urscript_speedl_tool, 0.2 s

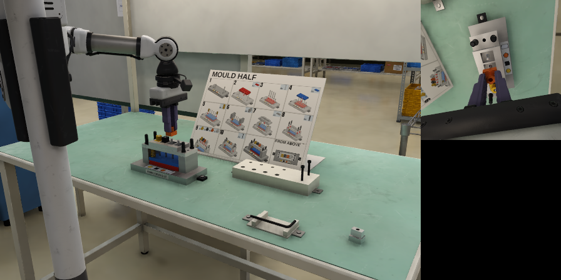R -122 310 1118, 0 100 1, -58 1 -82, 16. Base. Camera 452, -1 30 95, 100 2 0

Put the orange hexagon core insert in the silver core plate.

speedl(in_tool([0.002, -0.001, 0.009, 0.00, 0.00, 0.00]), a=5)
rq_move(238)
set_base([0.000, 0.000, 0.00])
